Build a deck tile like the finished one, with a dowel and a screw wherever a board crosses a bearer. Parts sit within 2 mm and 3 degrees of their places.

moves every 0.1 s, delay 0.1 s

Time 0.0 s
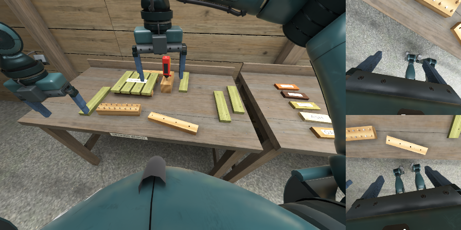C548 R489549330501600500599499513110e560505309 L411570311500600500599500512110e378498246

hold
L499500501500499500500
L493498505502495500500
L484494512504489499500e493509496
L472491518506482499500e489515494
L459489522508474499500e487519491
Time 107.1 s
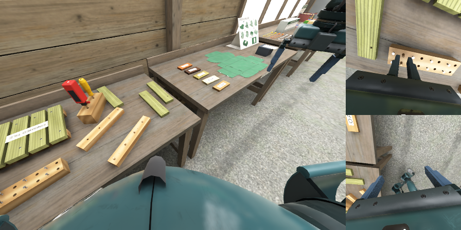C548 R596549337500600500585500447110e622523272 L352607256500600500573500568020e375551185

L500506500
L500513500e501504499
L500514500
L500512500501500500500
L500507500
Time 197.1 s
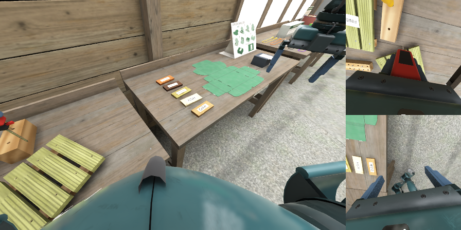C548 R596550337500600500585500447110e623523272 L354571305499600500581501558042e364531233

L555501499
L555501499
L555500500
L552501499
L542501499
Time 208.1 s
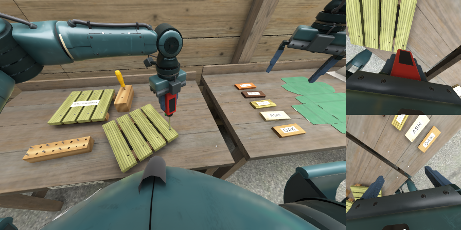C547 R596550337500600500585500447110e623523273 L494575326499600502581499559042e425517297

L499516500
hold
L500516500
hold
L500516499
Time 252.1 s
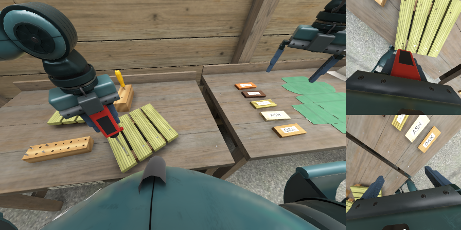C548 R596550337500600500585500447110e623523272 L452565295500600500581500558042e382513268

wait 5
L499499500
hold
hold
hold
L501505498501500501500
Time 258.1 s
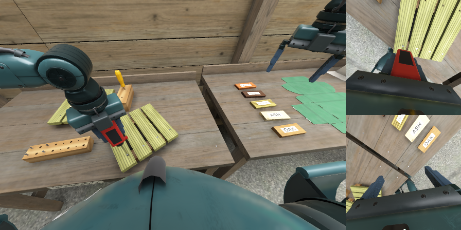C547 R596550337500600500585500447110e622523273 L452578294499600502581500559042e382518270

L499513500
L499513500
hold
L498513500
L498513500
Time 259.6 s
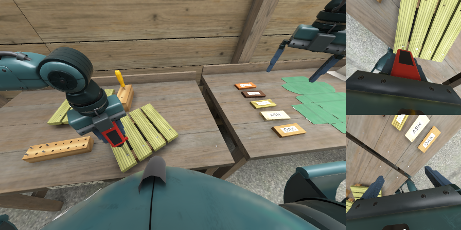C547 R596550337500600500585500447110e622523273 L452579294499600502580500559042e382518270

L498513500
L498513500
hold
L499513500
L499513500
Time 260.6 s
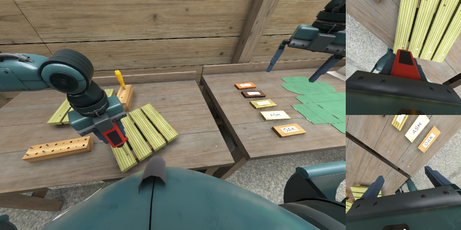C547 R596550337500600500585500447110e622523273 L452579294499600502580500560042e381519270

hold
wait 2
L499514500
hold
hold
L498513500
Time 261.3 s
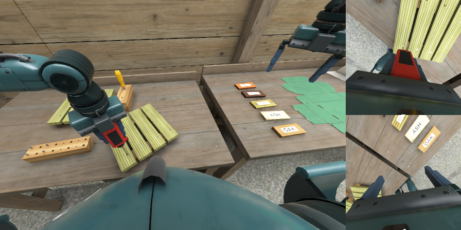C547 R596550337500600500585500447110e622523273 L452579294499600502580500560042e382519271

hold
hold
hold
L499505500
L499497500
L494489500
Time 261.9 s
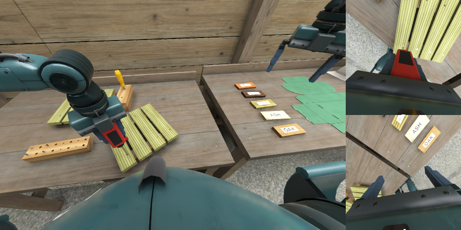C548 R596550337500600500585500447110e622523273 L452579294499600502581500559042e381519270

L487483501
L475486503
L463493505
L454497507
L449498507e478513462
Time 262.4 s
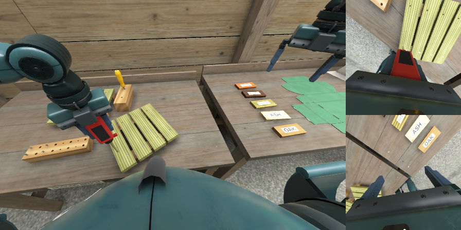C548 R596550337500600500585500447110e622523273 L442574295499600502582500558042e375520261

L448498507499499500500e482511463
L448499507e486511466
L448499507e488512468
L448498507500500500500e492512474
L447498507e494510477
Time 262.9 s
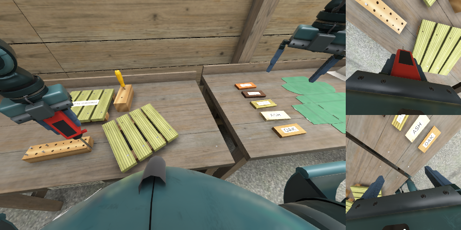C548 R596550337500600500585500447110e623523272 L414574299499600501581500558042e366527241

L447498507e496507481
L448498507500500500500e498505487
L449498507e498505490
L449498508e499503494
L450499507499500500500e500500498
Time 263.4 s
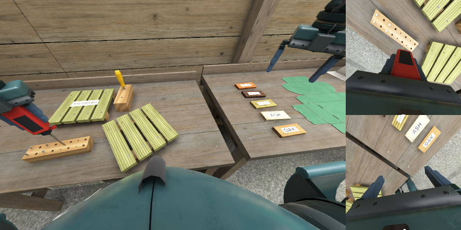C548 R596550337500600500585500447110e623523272 L386573303500600501581499558042e364531232

L457499506
L466500506
L475503505
L482506503
L491504502
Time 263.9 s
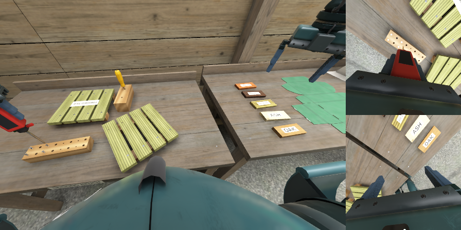C548 R596550337500600500585500447110e623523272 L364574306501600500581500558042e364531232

hold
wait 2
L500499500
hold
hold
L501504499502500501500
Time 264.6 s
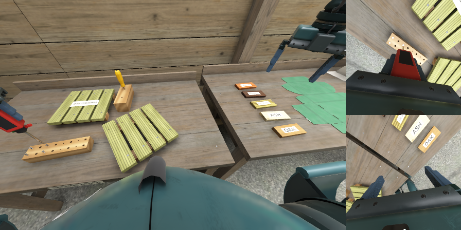C548 R596550337500600500585500447110e623523272 L362575306500600500581500558042e364532232

L502508498503500502500
L502508497
L500506498
L500506500
L500505500
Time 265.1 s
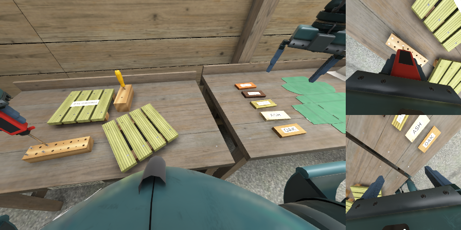C548 R596550337500600500585500447110e623523272 L362579305498600502581500558042e364533230

L500503500
hold
hold
hold
hold
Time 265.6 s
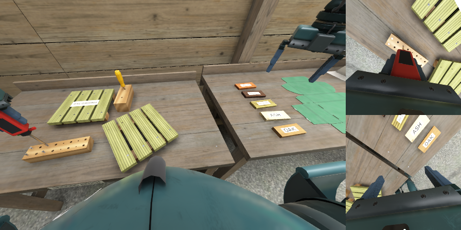C548 R596550337500600500585500447110e623523273 L362579306498600503581500558042e364533230

L500500500
L500491500
L501479500
L504468501
L509466503
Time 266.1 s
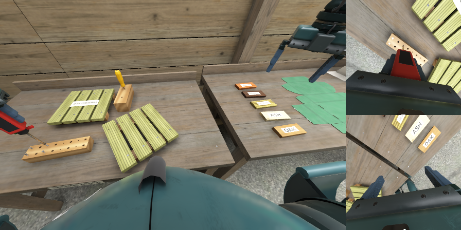C548 R596550337500600500585500447110e623523272 L362574305499600502581500558042e364532231

L523476509
L538487515e504487518
L548493518499500500500
L551494519499500499500
L552496519
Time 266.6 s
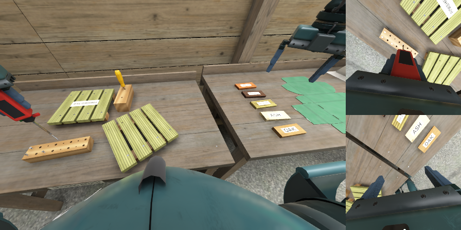C548 R596550337500600500585500447110e623523272 L377565311498600502581500558042e366527238

L552496519
L552495519
L551496519499500499500e517487534
L546497517e517488530
L538498514e516491525
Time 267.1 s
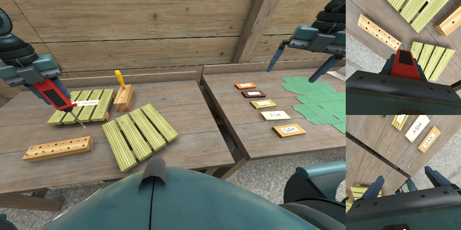C548 R596550337500600500585500447110e623523272 L405563321499600500581500558042e372521256

L528502510
L519505507
L509504504
hold
L500499500
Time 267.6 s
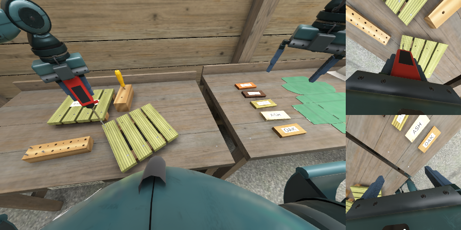C548 R596550337500600500585500447110e623523272 L419565327500600500581500558042e378519265

hold
hold
L502503498501500501500
L504508497502500502500
L504509497
L502508499
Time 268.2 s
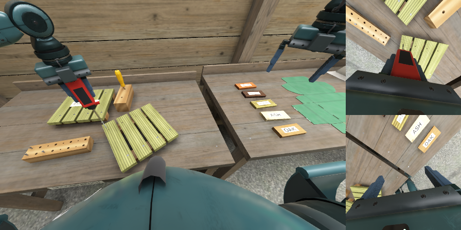C548 R596550337500600500585500447110e623523273 L420567326498600502581500558042e378520265

L500510500
L500513500
L500512500
L500510500
L500509500
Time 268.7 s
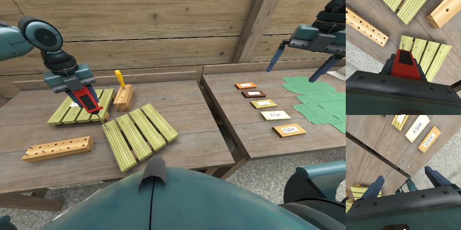C548 R596550337500600500585500447110e623523272 L420573326498600502581500558042e377522265

L500508500
hold
hold
hold
L500510499
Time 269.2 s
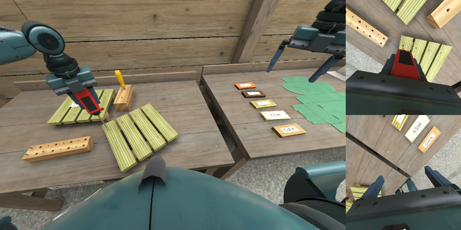C548 R596550337500600500585500447110e622523273 L420574326498600502581500559042e377523265

L500512500500501500500
L499514500
L499515500
L499516500
hold
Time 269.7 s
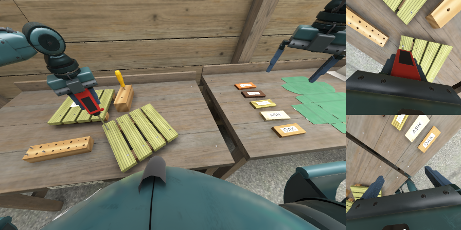C547 R596550337500600500585500447110e622523273 L420574326498600503581500558042e376523265

L499516501
L499516501
L499516501
L499517500
hold
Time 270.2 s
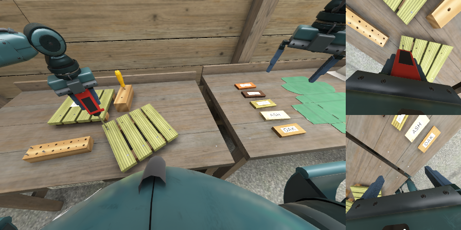C547 R596550337500600500585500447110e622523273 L420575326498600502581500559042e377523266

hold
L499516501
L499517501
hold
hold
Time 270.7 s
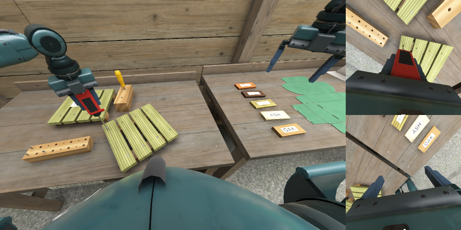C547 R596550337500600500585500447110e622523273 L420575326498600502581500559042e377524266

L499517501
hold
hold
L499517500
hold
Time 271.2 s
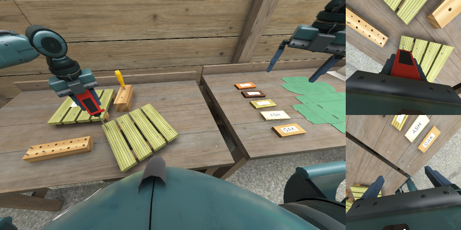C547 R596550337500600500585500447110e622523273 L420576326498600502581501559042e377524266

hold
L499517501
L499517501
hold
L499517501
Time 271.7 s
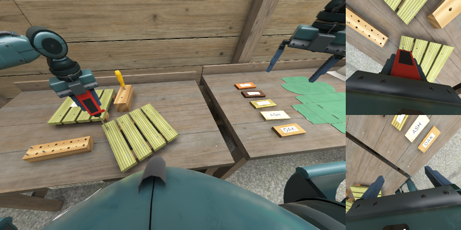C547 R596550337500600500585500447110e622523273 L420576326498600502581501559042e376524266

hold
L499517500
L499517500
hold
L499517501
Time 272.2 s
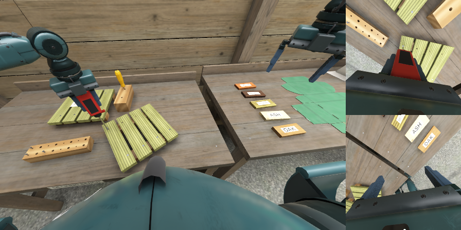C547 R596550337500600500585500447110e622523273 L420577326498600502581500559042e376524266

L499517501
L499517501
hold
L499517501
L499517501
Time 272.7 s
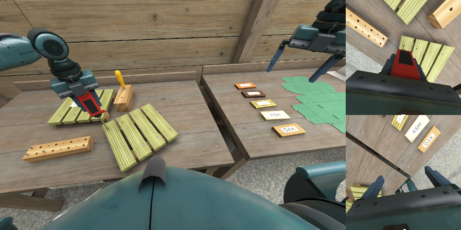C547 R596550337500600500585500447110e622523273 L420577326498600502581501559042e376524266

hold
L499517500
L499517500
L499517501
L499517501
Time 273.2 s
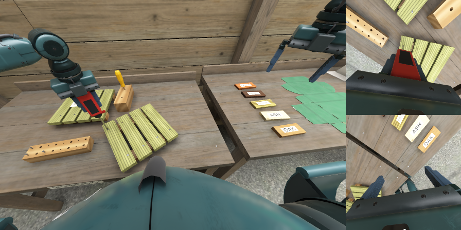C547 R596550337500600500585500447110e622523273 L420578326498600502581500559042e376525266

L499517501
hold
L499517501
L499517501
hold
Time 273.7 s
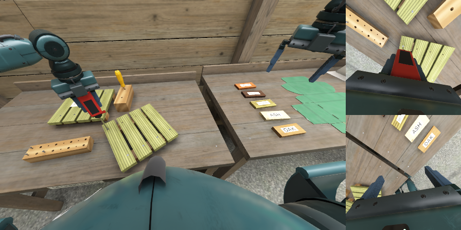C547 R596550337500600500585500447110e622523273 L420578327498600502580501559042e376525266

L499517500
L499517500
L499517501
L499517501
L499517501
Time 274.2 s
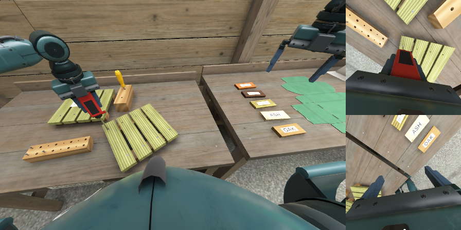C547 R596550337500600500585500447110e622523273 L420578326498600502580500559042e376525266

hold
L499517501
L499517501
L499517501
L499517500
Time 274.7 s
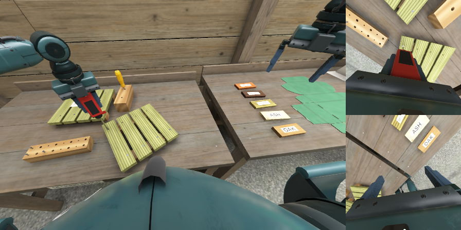C547 R596550337500600500585500447110e622523273 L420579327498600502580501560042e376525266

L499517500
L499517501
L499517501
L499518501
hold
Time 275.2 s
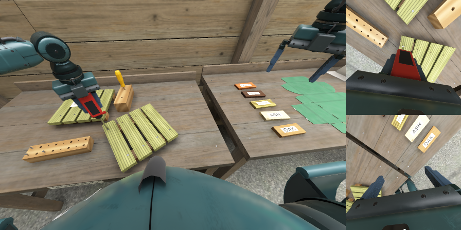C547 R596550337500600500585500447110e622523273 L420579327498600502580501560042e376525266

hold
hold
hold
hold
L499517500
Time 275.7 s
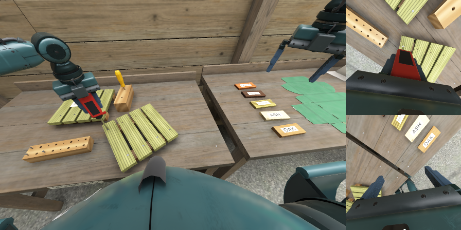C547 R596550337500600500585500447110e622523273 L420579327498600502580501560042e376525266

L499518501
hold
hold
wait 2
L499517500
hold
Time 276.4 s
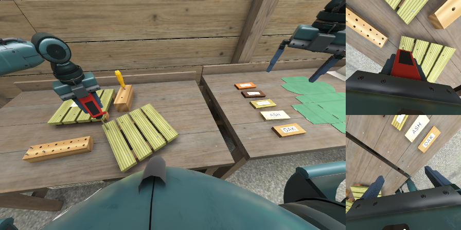C547 R596550338500600500585500447110e622523273 L420579327498600502580501560042e376525266

hold
L499508500
L498499500
L494491498
L487485494
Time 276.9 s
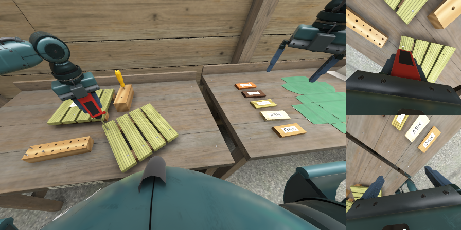C548 R596550337500600500585500447110e623523272 L420578326499600502581500558042e376525264

L473486487
L462492482499500500500
L454497478
L450497476e483506460
L449497475499500500500e486506461
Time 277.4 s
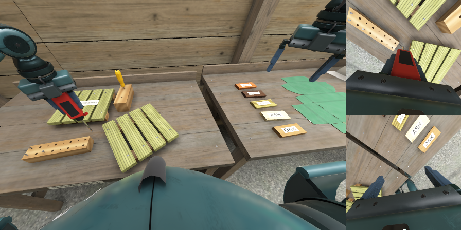C548 R596550337500600500585500447110e623523272 L404574318499600502581500558042e370527252

L450498476499500499500e489508463
L450499476
L450498477
L455499479499500500500
L463501482
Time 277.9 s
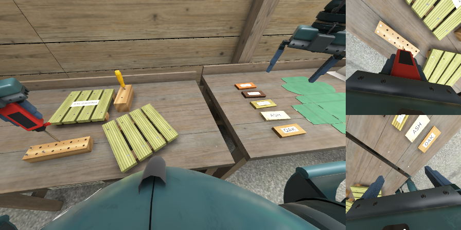C548 R596550337500600500585500447110e623523272 L377574305500600501582500558042e364532232

L472504487
L481506491
L491504496
hold
L500499500
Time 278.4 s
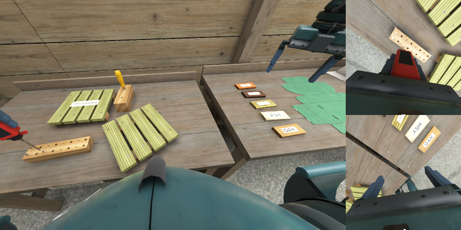C548 R596550337500600500585500447110e623523272 L363576299500600500582500558042e363535225

hold
hold
L502504498501500501500
L502508497502500502500
L502508498502500501500
L501506499
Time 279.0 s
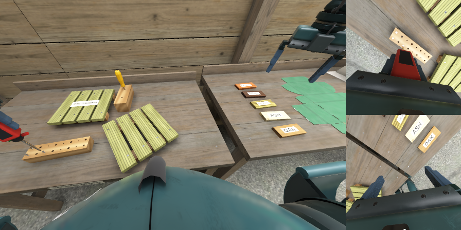C548 R596550337500600500585500447110e623523272 L364578298498600502582501558042e363535223

L500505500
L500505500
hold
hold
hold
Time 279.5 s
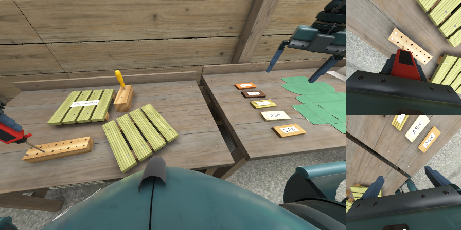C548 R596550337500600500585500447110e623523273 L364580298498600503581500558042e363536223

hold
hold
L500502499
L500492499
L500480500
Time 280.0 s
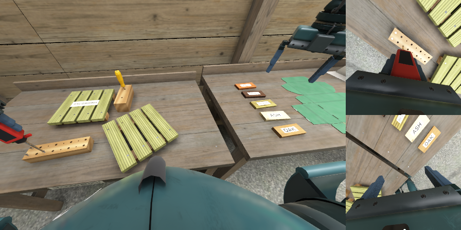C548 R596550337500600500585500447110e623523273 L364580298498600503581500558042e363536223

L501468501
L505464503
L518470510499500499500
L533479518497500498500
L543488523e505484531
